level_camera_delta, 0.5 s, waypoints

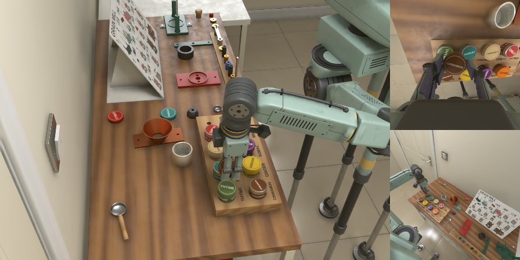R 92 831 734, -3 99 13, -14 -13 98, 50. Base. Camera 1817, 1 70 72, 100 -1 0

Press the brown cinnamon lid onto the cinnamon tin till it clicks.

R560532487502500499489 B500500500
